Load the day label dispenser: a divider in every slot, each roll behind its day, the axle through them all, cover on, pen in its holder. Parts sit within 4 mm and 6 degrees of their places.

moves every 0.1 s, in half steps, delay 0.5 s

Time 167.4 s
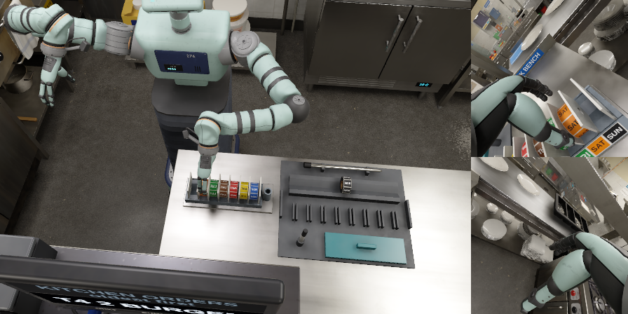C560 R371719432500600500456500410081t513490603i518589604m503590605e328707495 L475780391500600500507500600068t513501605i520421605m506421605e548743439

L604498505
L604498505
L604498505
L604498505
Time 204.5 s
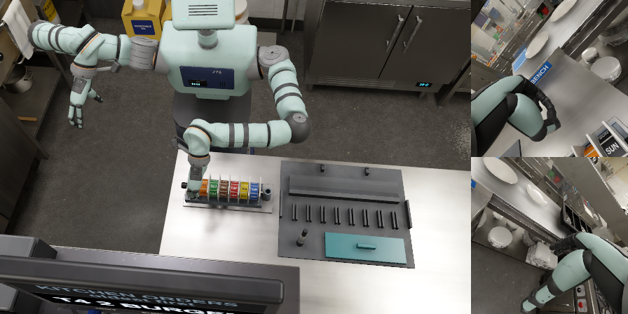C560 R397719412499600501456500410081t513490603i518589604m503590605e350707478 L470769374499600501507499600000t514467590i516457591m506463557e542731414

hold
hold
hold
hold
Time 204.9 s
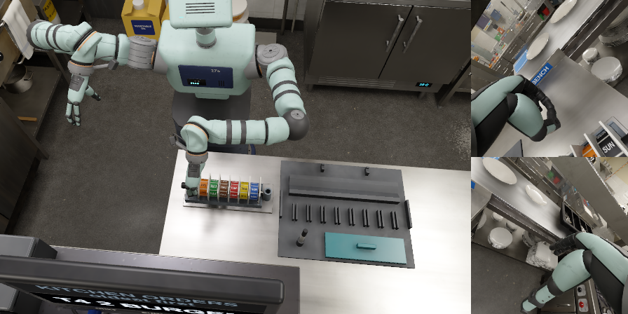C560 R394719415500600500456500410081t513490603i518589604m503590605e352707477 L468767377500600500507500600000t514467590i516457591m506463557e544731413

hold
Li500501500
Lt500503504i499495507m499501505
Lt499514512i498480514m499499521
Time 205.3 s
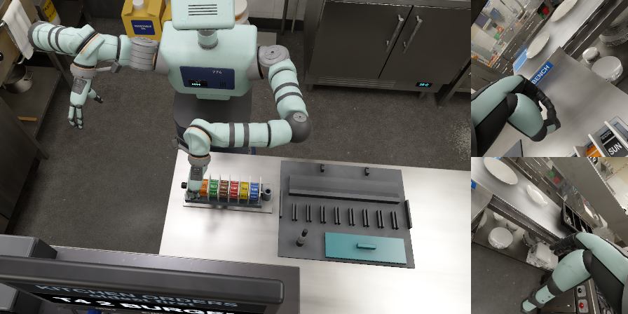C560 R396719413500600500456500410081t513490603i518589604m503590605e352707477 L469768375500600500507500600000t514467590i516457591m506463557e544732413

Lt498533514i502465513m498475542
Lt498538508i504462505m498455541
Lt500527502i504474499m501451524
Lt500516498i503488498m502468506
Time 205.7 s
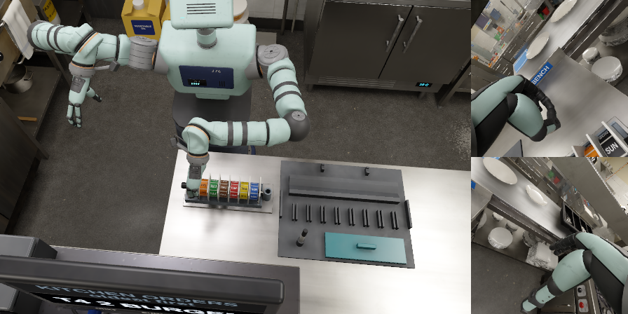C560 R394719414500600500456500410081t513490603i518589604m503590605e352707477 L468768376500600500507500600000t514467590i516457591m506463557e544731413

Lt500507499i502496499m502485500
Lt500503500
Lt500501500
hold
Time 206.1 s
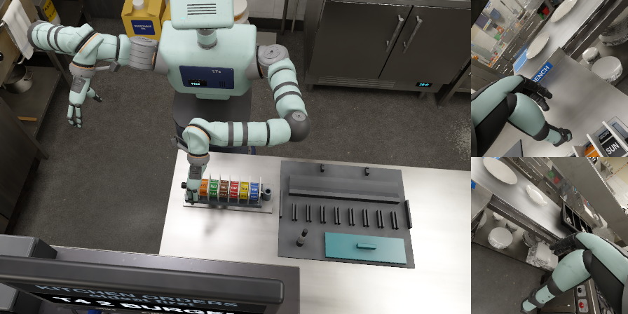C560 R395719414500600500456500410081t513490603i518589604m503590605e352707477 L469768375500600500507500600062t513500605i517418606m503434604e544731413

hold
L534500495t500491501i500508501m500504500
L568502486t500488501i500513501m500510500
L592504481t500489501i500514501m500511500
L604506478t500488500i500511500m500511500
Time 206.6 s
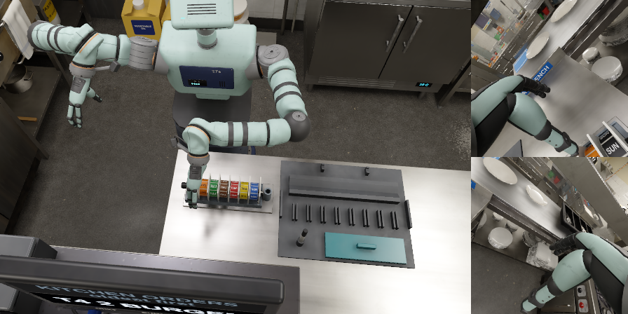C560 R395719414500600500456500410081t513490603i518589604m503590605e352707477 L469768375500600500507500600081t513511603i520411604m505411606e544732413

L607506478t500488500i500511500m500511500
L605504477t500488500i500510500m500512500
L603504476t500488500i500510500m500512500
L603506477t500495500i500505500m500511500
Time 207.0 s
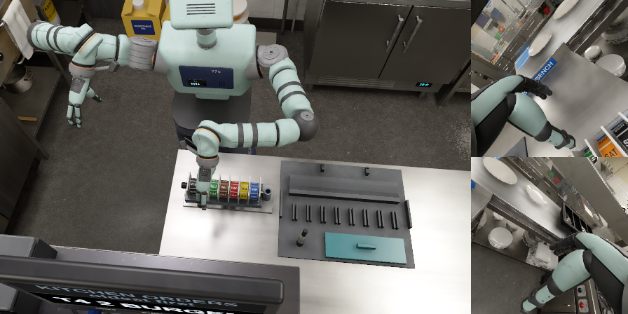C560 R395719414500600500456500410081t513490603i518589604m503590605e352707477 L478769373500600500507500600069t513501604i520422606m505418606e551733414

L604506478t500497500i500504500m500506500
L605504477t500501500m500501500
L605506477t500495499i500504499m500502499
L605506477t500498500i500501500m500501500
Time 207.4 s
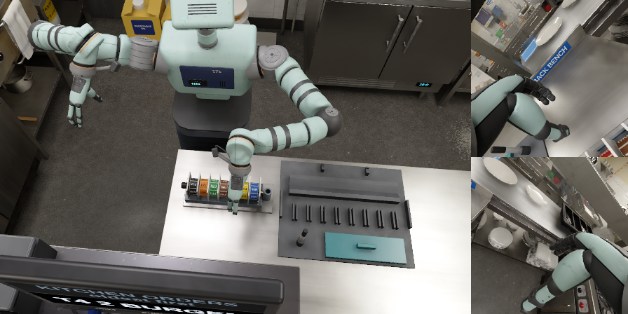C560 R395719414500600500456500410081t513490603i518589604m503590605e352707477 L499770368500600500507500600045t513489605i520434606m505430606e569736421

L603506476t500497499i500501499m500503499
L603504477t500499500i500499500m500501500
L603504477m500499500
L605506477t500501500m500499500
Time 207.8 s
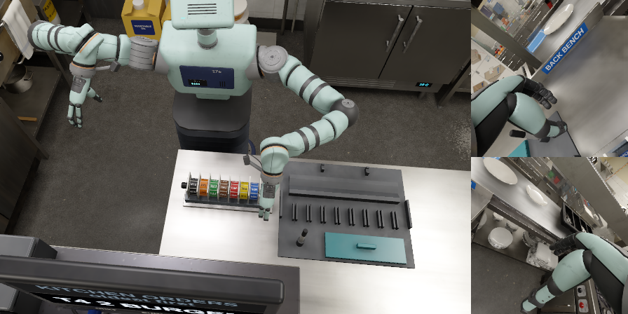C560 R395719414500600500456500410081t513490603i518589604m503590605e352707477 L522772363500600500507500600031t513484605i520440606m505439606e583739430

L603506477
L603504477
L603506477
L603506477498502499500
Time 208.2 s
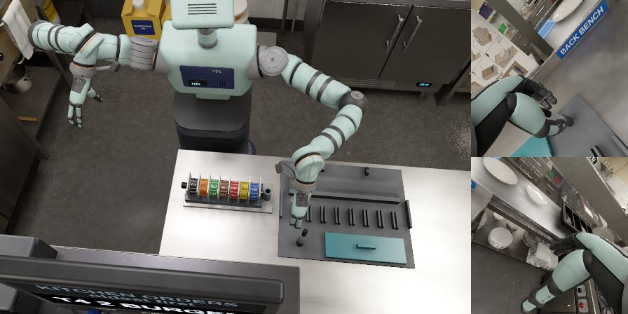C560 R395719414500600500456500410081t513490603i518589604m503590605e352707477 L548774357500600500507500600026t513480604i520441605m505441605e592740439

L603506477
L603508477
L593530479
L580550481
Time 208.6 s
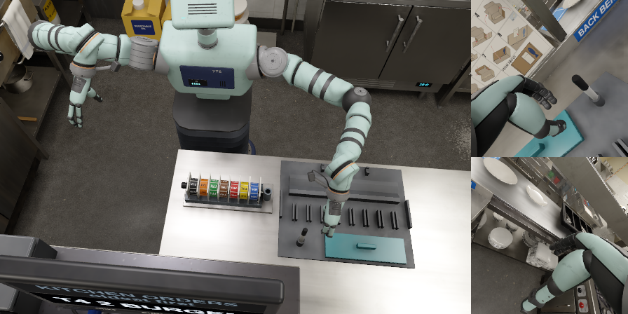C560 R395719414500600500456500410081t513490603i518589604m503590605e352707477 L568776352499600501507499600028t513481604i520441605m505440605e596741444

L557558487
L535554494
L517530498
L502506501
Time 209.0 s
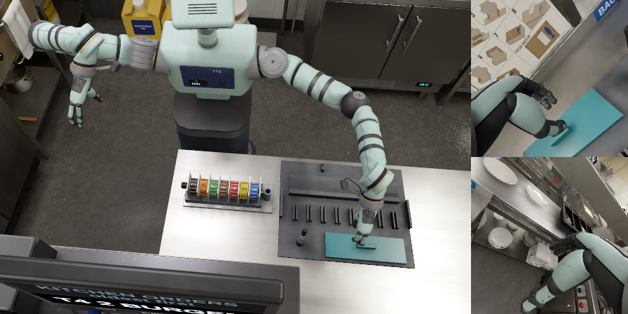C560 R395719414500600500456500410081t513490603i518589604m503590605e352707477 L594779346499600500508500600028t513481604i520441605m505440605e595744443

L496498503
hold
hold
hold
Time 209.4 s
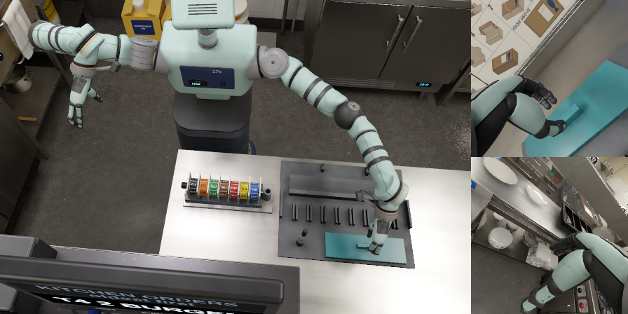C560 R395719413500600500456500410081t513490603i518589604m503590605e352707477 L606791344499600500508500600028t513481604i520441605m505440605e590750437

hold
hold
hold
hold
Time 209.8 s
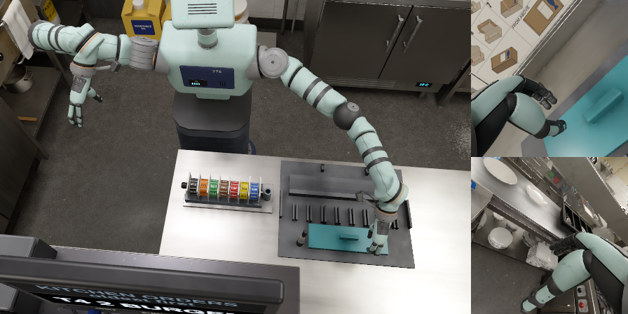C560 R395719414500600500456500410081t513490603i518589604m503590605e352707477 L606791344500600500508500600028t513481604i520441605m505440605e590751437

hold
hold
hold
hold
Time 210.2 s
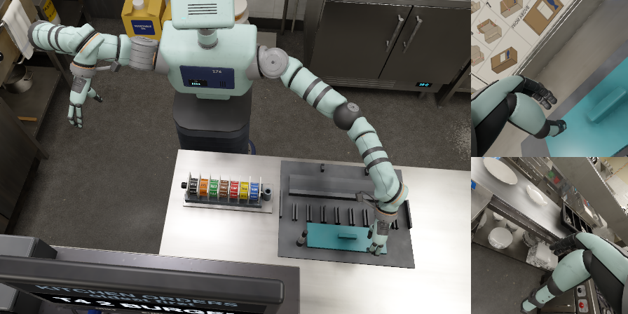C560 R395719414500600500456500410081t513490603i518589604m503590605e352707477 L606792344500600500508500600028t513481604i520441605m505440605e590751437

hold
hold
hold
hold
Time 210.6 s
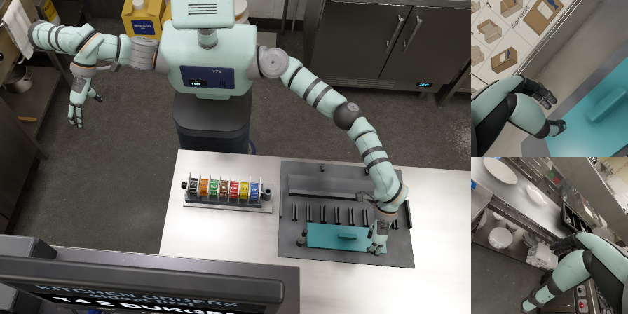C560 R395719414500600500456500410081t513490603i518589604m503590605e352707477 L606791344500600500508500600028t513481604i520441605m505440605e590751437

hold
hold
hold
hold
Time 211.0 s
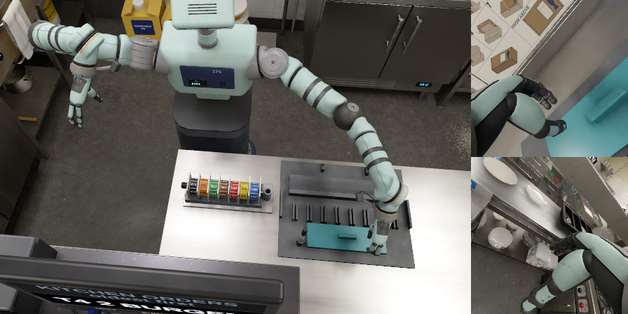C560 R395719414500600500456500410081t513490603i518589604m503590605e352707477 L606791344500600500508500600028t513481604i520441605m505440605e590751437

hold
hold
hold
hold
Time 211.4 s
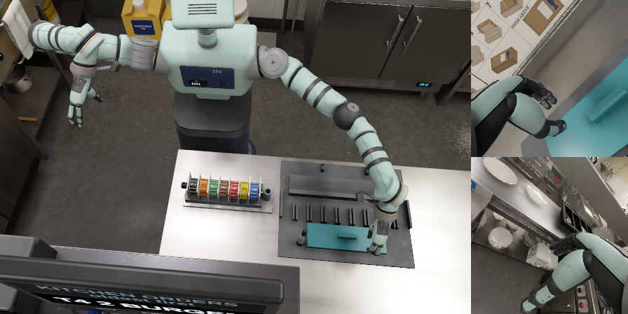C560 R395719414500600500456500410081t513490603i518589604m503590605e352707477 L606791344500600500508500600028t513481604i520441605m505440605e590751437

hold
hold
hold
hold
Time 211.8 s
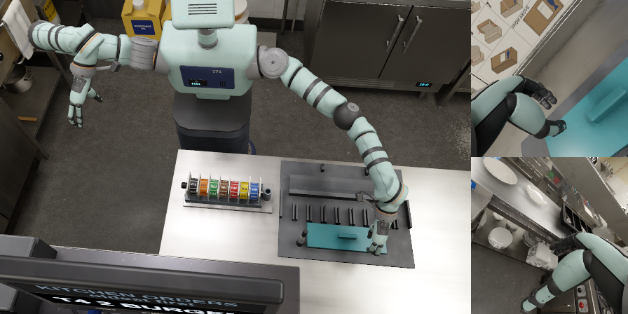C560 R395719414500600500456500410081t513490603i518589604m503590605e352707477 L606791344500600500508500600028t513481604i520441605m505440605e590751437

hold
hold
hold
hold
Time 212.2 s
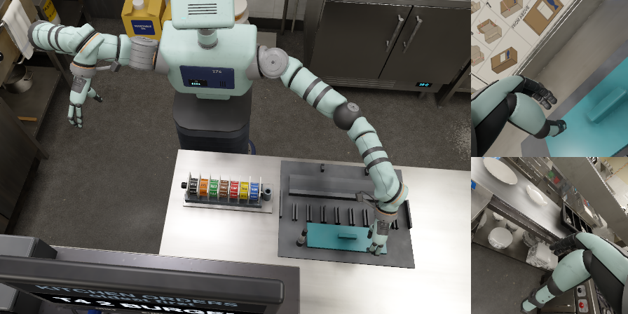C560 R395719414500600500456500410081t513490603i518589604m503590605e352707477 L606791344500600500508500600028t513481604i520441605m505440605e590751437

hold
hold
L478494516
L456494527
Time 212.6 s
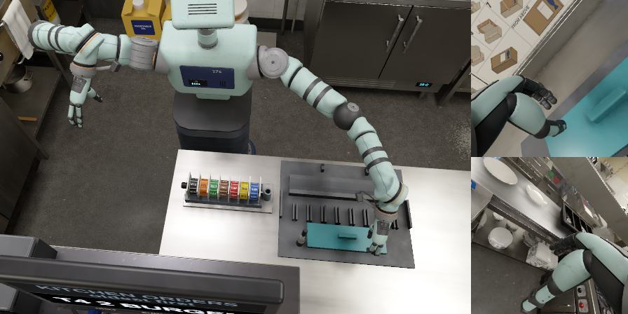C560 R395719414500600500456500410081t513490603i518589604m503590605e352707477 L606791344500600500508500600028t513481604i520441605m505440605e590751437

L444494534
L441498534
L456512527
L476526515t500498500i500502500m500502500
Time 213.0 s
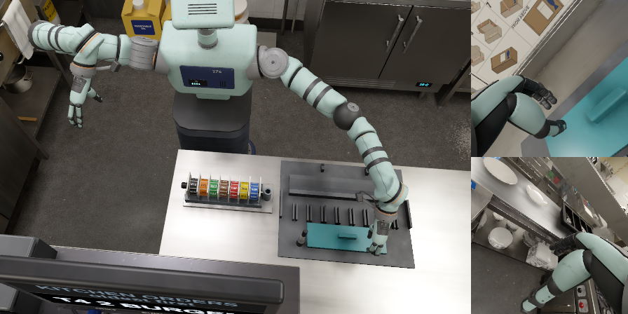C560 R395719413500600500456500410081t513490603i518589604m503590605e352707477 L605791344500600500508500600028t513481604i520441605m505440605e590751437

L492534507i500501500m500501500
L498534504t500492499i500504499m500504499
L499520502t500500501i500499500m500499500
L498504504t500494499i500503499m500503499
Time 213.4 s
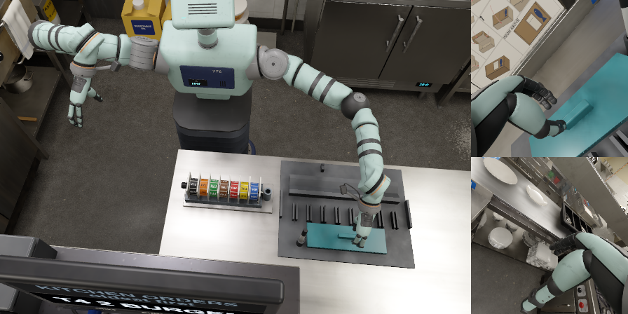C560 R395719414500600500456500410081t513490603i518589604m503590605e352707477 L594792350500600500508500600028t513481604i520441605m505440605e597750446

Lt500501501i500500501m500500501
Lt500496499i500501500m500502500
Lt500500501i500500501m500500501
Lt500496500i500504500m500504500
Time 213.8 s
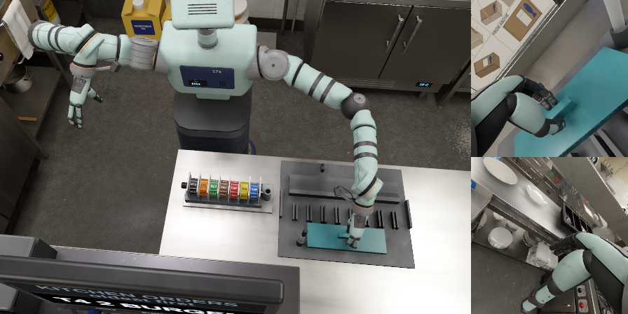C560 R395719413500600500456500410081t513490603i518589604m503590605e352707477 L592799351500600500508500600021t513477604i520443605m505443605e598752448

Li500504500m500504500
Lt500496500i500505500m500505500
L499496502t500501500i500505500m500505500
Li500505500m500505500
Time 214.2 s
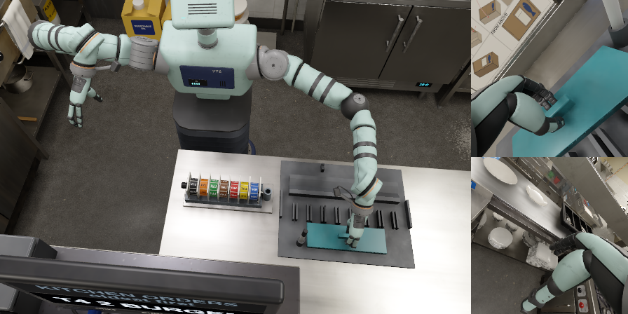C560 R395719414500600500456500410081t513490603i518589604m503590605e352707477 L592800351500600500508500600019t513475604i520444605m505444605e598753448

Lt500494498i500502499m500502499
Lt501485495i499504498m500503498
Lt502478492i499506497m499506496
Li498508497m499508496
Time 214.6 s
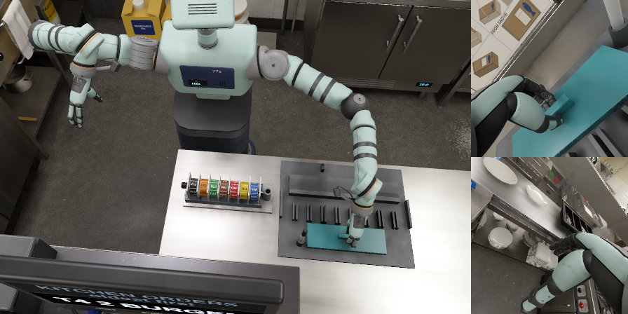C560 R395719414500600500456500410081t513490603i518589604m503590605e352707477 L592800351500600500508500600013t513473604i520448605m505448605e598753448

hold
Li499509497
hold
hold
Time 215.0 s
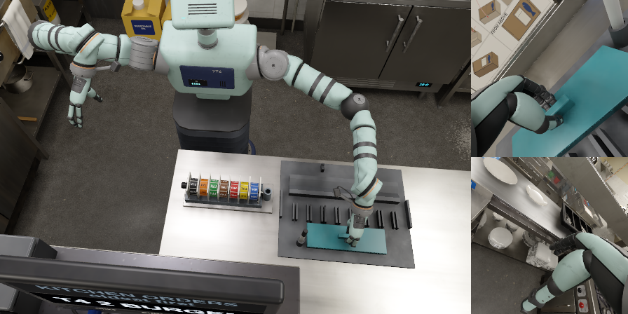C560 R395719414500600500456500410081t513490603i518589604m503590605e352707477 L592800351500600500508500600010t513472604i520450605m505449605e598753448

hold
hold
hold
L496496503
hold
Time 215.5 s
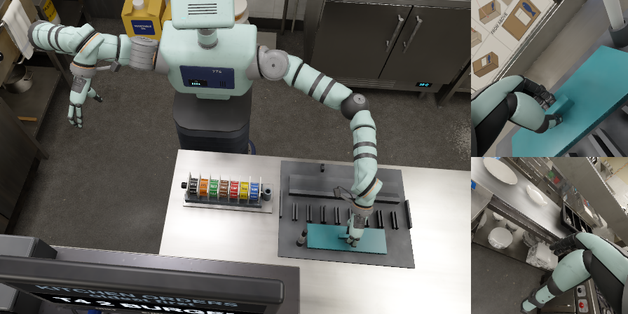C560 R395719414500600500456500410081t513490603i518589604m503590605e352707477 L592800351500600500508500600009t513471604i520450605m505449605e598753448

hold
hold
L499476506
L500456513
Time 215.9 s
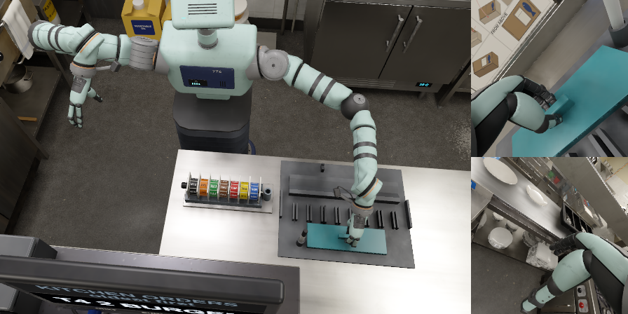C560 R395719414500600500456500410081t513490603i518589604m503590605e352707477 L592800351500600500508500600009t513471604i520450605m505449605e598753448

L501438528
L504426540
L502422547
L498422546
L482430547
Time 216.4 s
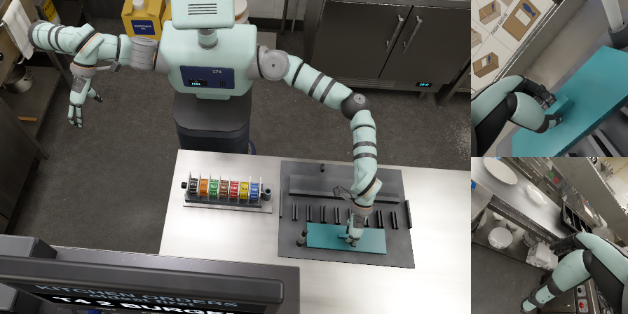C560 R395719413500600500456500410081t513490603i518589604m503590605e352707477 L592798351500600500508500600009t513471604i520450605m505449605e598752448

L460442546
L431462540
L408482533
L398492530i498510496
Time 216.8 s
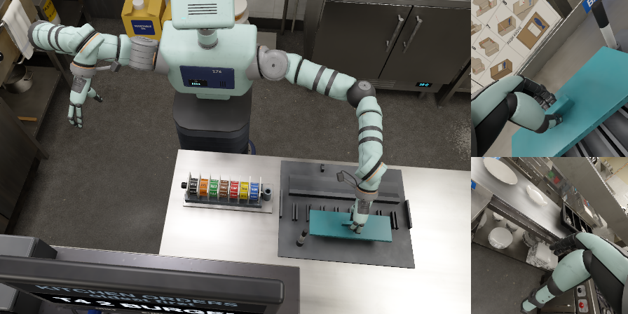C560 R395719414500600500456500410081t513490603i518589604m503590605e352707477 L592786357500600500508500600009t513471604i520450605m505449605e602743455

L396496529
L396498526
L396498526e487506466
L397498527499500502500
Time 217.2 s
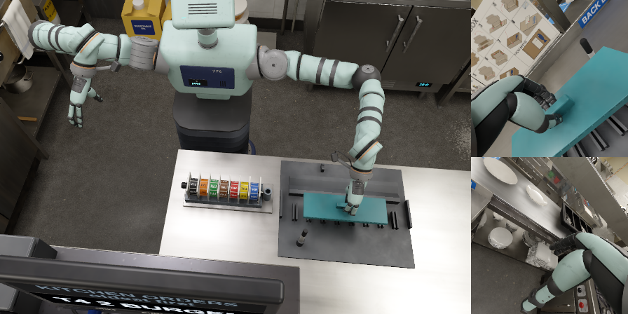C560 R395719414500600500456500410081t513490603i518589604m503590605e352707477 L584773368500600499508500600009t513471604i521450605m505449605e604735463

L399498528
L397498527500500500500
L397498527
L397498527499500502500
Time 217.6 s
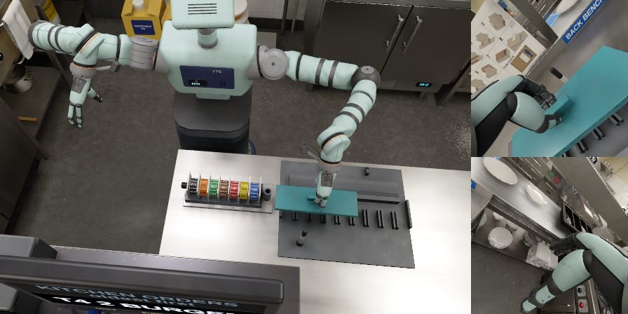C560 R395719413500600500456500410081t513490603i518589604m503590605e352707477 L561772373500600500507500600009t513471604i520450605m505449605e603735459

L397496527
L399498528
L399498528
L399498528
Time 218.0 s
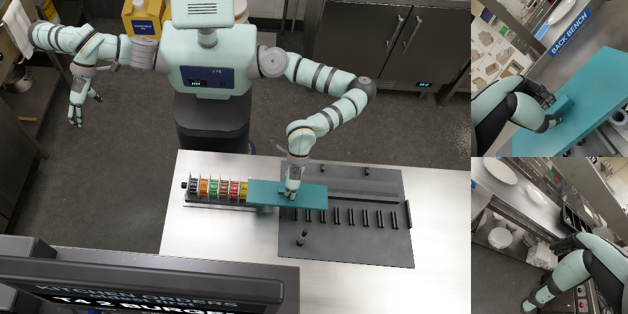C560 R395719414500600500456500410081t513490603i518589604m503590605e352707477 L539773379500600499507501600009t513471604i520450605m505449605e598737449

L402498527
L415496523
L433496519499500502500
L464496513
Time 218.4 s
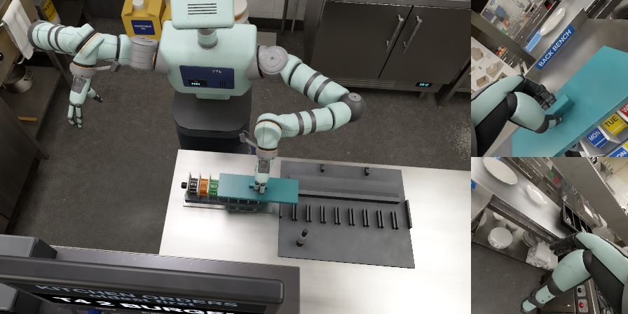C560 R395719413500600500456500410081t513490603i518589604m503590605e352707477 L516773384500600498507502600009t513471604i520450605m505449605e587739434

hold
hold
hold
hold
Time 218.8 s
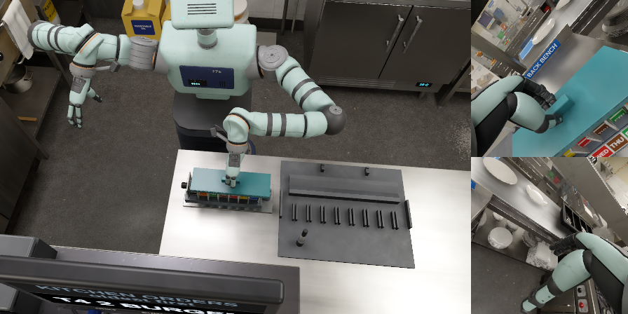C560 R395719413500600500456500410081t513490603i518589604m503590605e352707477 L497773388500600498507502600009t513471604i520450605m505449605e571736422

hold
L502498501
Lt503482493
hold
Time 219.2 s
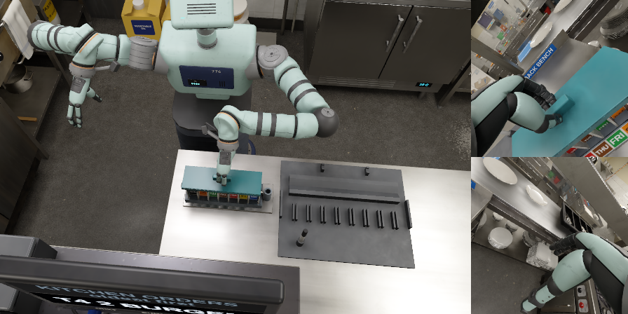C560 R395719414500600500456500410081t513490603i518589604m503590605e352707477 L490773390500600498507502600009t513471604i520450605m505449605e566735419

L504496502498500499500
hold
hold
L505506503500498500500
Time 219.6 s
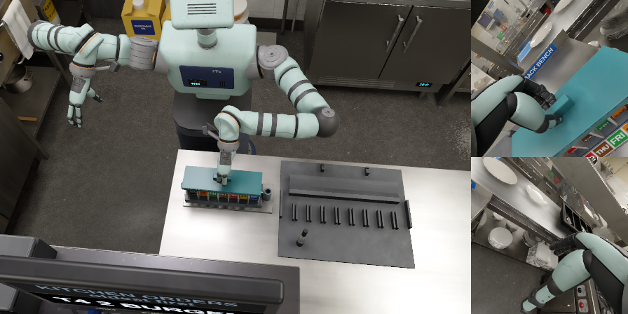C560 R395719414500600500456500410081t513490603i518589604m503590605e352707477 L490774390499600498507502600009t513471604i520450605m505449605e567736419

L507514504
L507516504
L504516502
L501516503501500503500
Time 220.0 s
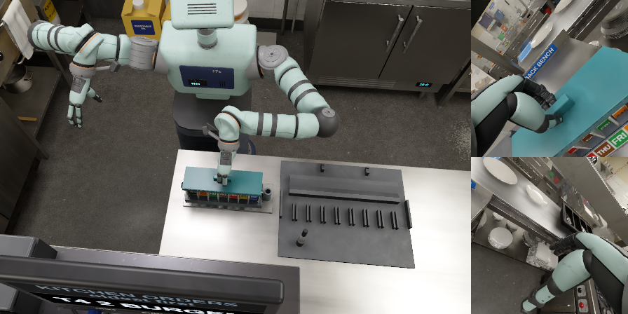C560 R395719414500600500456500410081t513490603i518589604m503590605e352707477 L490774390500600498507502600009t513471604i520450605m505449605e567736419

L501514503
L501506503500500500500
hold
hold
